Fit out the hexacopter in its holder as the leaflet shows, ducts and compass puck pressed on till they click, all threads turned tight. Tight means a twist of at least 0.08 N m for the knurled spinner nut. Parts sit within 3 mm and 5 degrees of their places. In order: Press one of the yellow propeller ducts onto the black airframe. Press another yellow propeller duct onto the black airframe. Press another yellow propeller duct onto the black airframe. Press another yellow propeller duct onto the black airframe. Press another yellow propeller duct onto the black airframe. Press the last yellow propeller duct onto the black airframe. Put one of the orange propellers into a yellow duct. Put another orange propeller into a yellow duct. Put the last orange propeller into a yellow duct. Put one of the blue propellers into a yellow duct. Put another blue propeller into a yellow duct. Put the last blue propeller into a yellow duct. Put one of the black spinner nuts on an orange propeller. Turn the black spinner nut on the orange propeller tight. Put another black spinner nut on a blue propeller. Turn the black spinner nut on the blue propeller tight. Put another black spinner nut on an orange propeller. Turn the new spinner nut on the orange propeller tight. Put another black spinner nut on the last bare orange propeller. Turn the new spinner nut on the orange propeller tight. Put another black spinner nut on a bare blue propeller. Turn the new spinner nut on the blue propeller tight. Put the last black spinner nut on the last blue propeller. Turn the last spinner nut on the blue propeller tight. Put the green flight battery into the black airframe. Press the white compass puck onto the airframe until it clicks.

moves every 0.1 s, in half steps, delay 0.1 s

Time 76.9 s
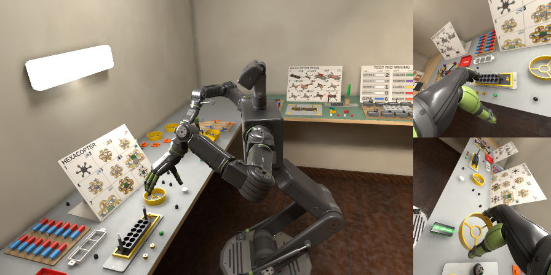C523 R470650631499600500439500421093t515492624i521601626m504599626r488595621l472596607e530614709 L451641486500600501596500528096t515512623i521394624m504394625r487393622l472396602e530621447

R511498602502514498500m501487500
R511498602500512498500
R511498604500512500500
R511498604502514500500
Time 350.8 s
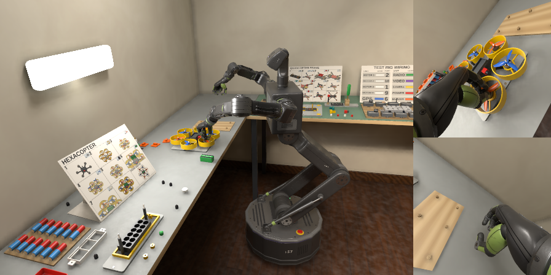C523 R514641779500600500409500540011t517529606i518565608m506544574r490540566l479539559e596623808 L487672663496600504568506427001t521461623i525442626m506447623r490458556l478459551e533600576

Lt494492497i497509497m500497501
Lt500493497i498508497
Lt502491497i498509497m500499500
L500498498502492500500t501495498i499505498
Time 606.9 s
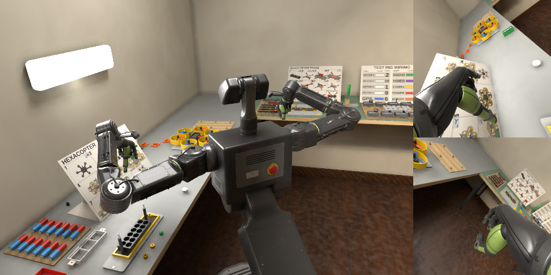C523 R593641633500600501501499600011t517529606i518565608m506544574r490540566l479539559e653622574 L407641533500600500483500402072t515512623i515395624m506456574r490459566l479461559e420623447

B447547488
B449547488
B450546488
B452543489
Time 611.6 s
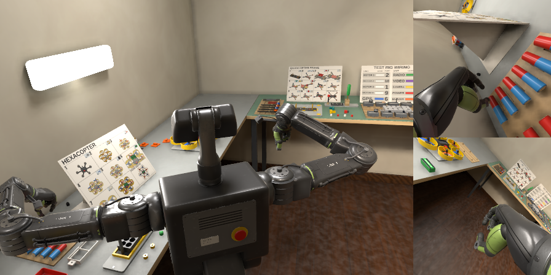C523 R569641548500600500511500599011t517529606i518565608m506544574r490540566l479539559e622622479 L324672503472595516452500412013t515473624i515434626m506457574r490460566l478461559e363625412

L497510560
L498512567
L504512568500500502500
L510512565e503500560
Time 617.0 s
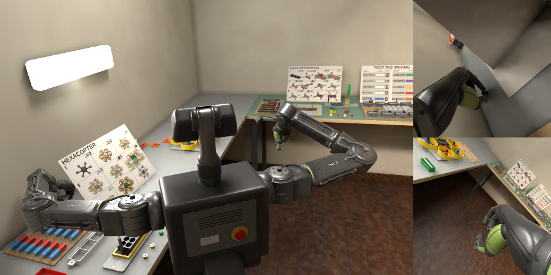C523 R569641548500600500511500599011t517529606i518565608m506544574r490540566l479539559e622622478 L328681532471594516452500413002t515466624i516441625m506456568r490459560l479460554e363629439

L499492494
hold
hold
L497492483
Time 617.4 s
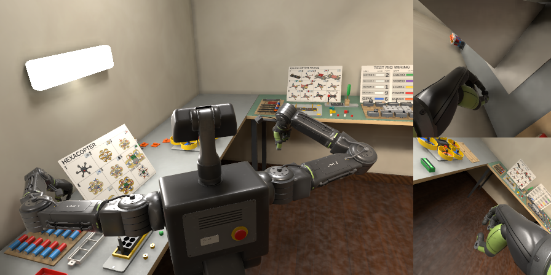C523 R569641548500600500511500599011t517529606i518565608m506544574r490540566l479539559e622622478 L328679530471595516452500413002t515466624i516441625m506456568r490459560l479460554e363628438

L491486464
L482480444
L483478430
L487476416
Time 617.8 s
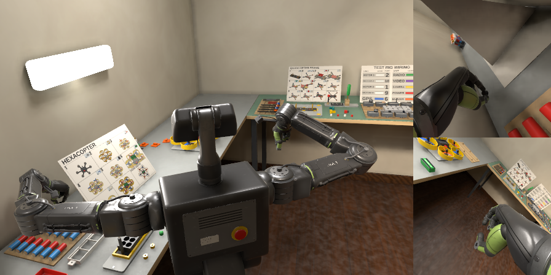C523 R569641548500600500511500599011t517529606i518565608m506544574r490540566l479539559e622622479 L325677523471594516452500412002t515466624i516441625m506456568r490459560l479460554e362628432

L493476409
L509476406
L527476411
L541476414
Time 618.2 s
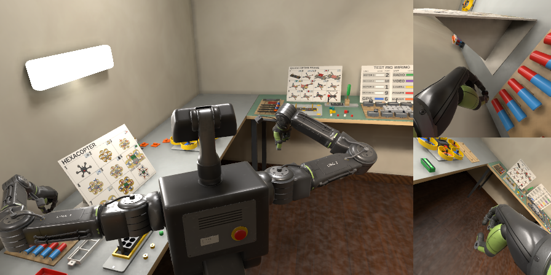C523 R569641548500600500511500599011t517529606i518565608m506544574r490540566l479539559e622622478 L324672504471594516452500412002t515466624i516441625m506456568r490459560l479460554e362625413

L550476420498498498500t500494499i501505499m500500499r500499499e524494407
L558474428499494496500t500493498i501506498m500500498l500500499
L565472435499490496500t500492498i501508498m500500498r500499498l500499498
L570468442499486496500t501492497i501509497m500500497r500499498
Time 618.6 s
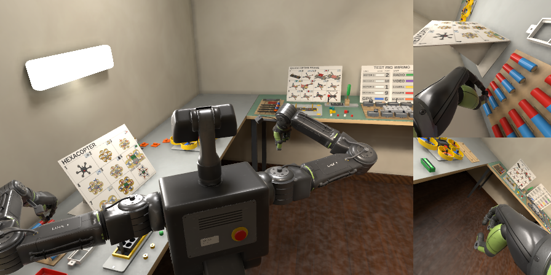C523 R569641547500600500511500599011t517529606i518565608m506544574r490540566l479539559e622622479 L335667486471595515453500411002t515465624i516441625m506456567r490459560l479460554e368623393

L574464451499484496500t501491497i501510497r500499498l500499498
L579462460499484496500m500499498r500499498
L582460466497484495500
L581458470497484495500m500499499l500500499e532492459
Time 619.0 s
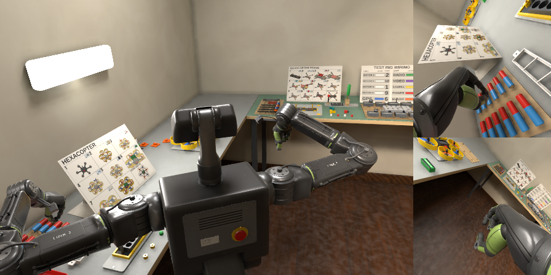C523 R569641547500600501511499599011t517529606i518565608m506544574r490540566l479539559e622622479 L354659473472595511466501406002t515465624i516441625m506455564r490457557l478458552e379619375

L580460472499484496500e528500469
L576462476499486496500e526496472
L565466478499488496500e522490478
L550474483499490496500e515498486
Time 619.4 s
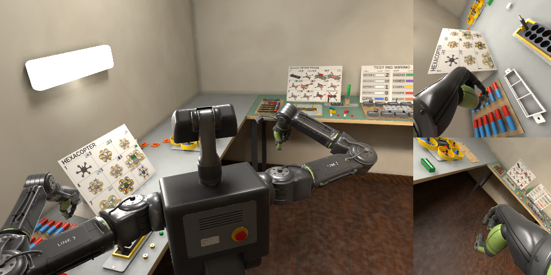C523 R569641547500600501511499599011t517529606i518565608m506544574r490540566l479539559e622622479 L369651468473596507476500403002t515465624i516441625m506455563r490457556l478458551e384619369

L536482491498492498500e508500489
L519490495498496498500t501492498i501508498r500500499e503500496
Lt501496499i501504499m500501500r499500500l501500501e500500498
Lm500501502r500501502l501500502
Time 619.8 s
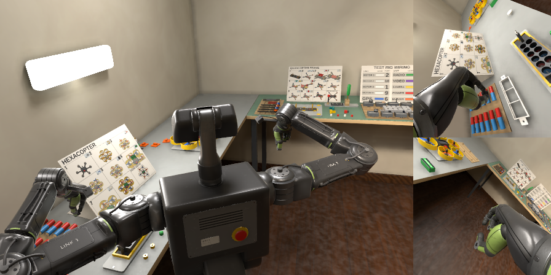C523 R569641547500600501511499599011t517529606i518565608m506544574r490540566l479539559e622622479 L378646464474596505481500402002t515465624i516441626m506455563r490457556l478458551e386618367

Lt500497499m500501503l501501502
Lm500501503r500501502l501501502
Lt500496499r500500502
L499500504
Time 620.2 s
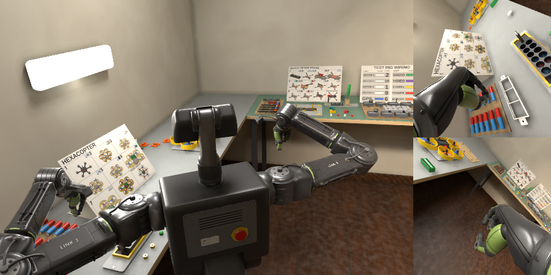C523 R569641547500600501511499599011t517529606i518565608m506544574r490540566l479539559e622622479 L378647464475597505481500402002t515466624i516441626m507456566r490458558l479459553e386618367

L499500506
hold
hold
hold
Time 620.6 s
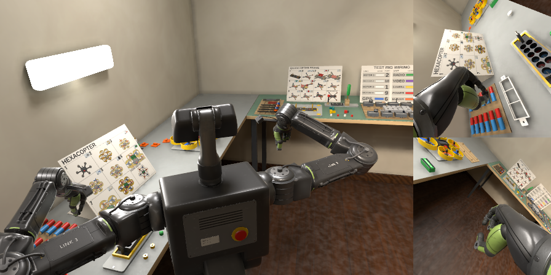C523 R569641547500600501511499599011t517529606i518565608m506544574r490540566l479539559e622622479 L378647465475597505481500402002t515466624i516441626m507456567r490458560l479460554e386618367

hold
B503497502
B507492504
L501500504 B511487506
B515483507
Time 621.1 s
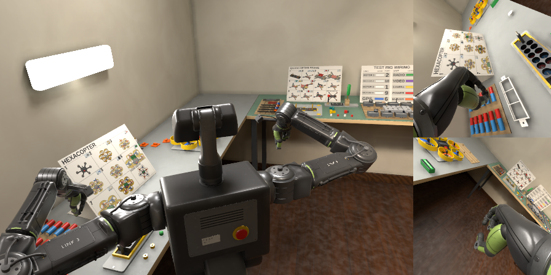C523 R570640551500600501510499600011t517529606i518565608m506544574r490540566l479539559e623622483 L379647466475597505482500402002t515466624i516441626m507456567r490458560l479460554e389618369

B519480509
B522476510
B525473512
B528469514
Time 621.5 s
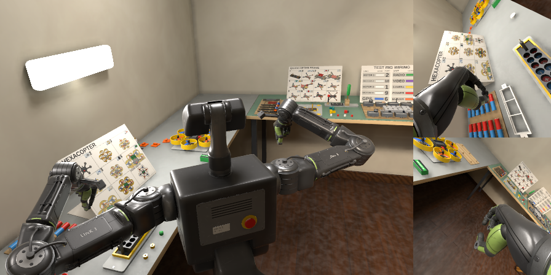C523 R574641565500600501507499600011t517529606i518565608m506544574r490540566l479539559e629622499 L386647475475597504485500401002t515466624i516441626m507456567r490458560l479460554e398618378

B531466516
B534463517
B537460518
B539457519
